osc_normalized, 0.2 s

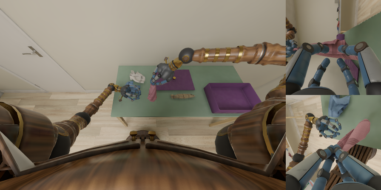R 532 -78 1193, 0 57 -82, -74 -55 -38, 2, tips 0 -7 182, 10 2 184, -3 15 183, -8 3 183. L 525 39 984, -31 -95 0, -68 22 -70, 41, tips 0 32 178, 30 0 177, 0 -28 177, -29 0 177. Base. Head 0 62. Camera 102 -1 1786, 46 0 -89, 0 -100 0

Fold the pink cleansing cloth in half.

[0.002, -0.001, -0.001, 0.000, 0.000, 0.000, 1.00, 0.000, 0.000, 0.000, 0.000, 0.000, 0.000, 0.000, 0.000, 0.000, 0.000, 0.000, 0.000, -0.004, -0.095, 0.011, -0.006, 0.004, -0.092, 0.61, 0.000, -0.008, -0.001, -0.008, 0.000, -0.001, 0.000, 0.010, -0.003, 0.009, 0.000, -0.001, 0.000, 0.000, 0.000, 0.000, 0.000]
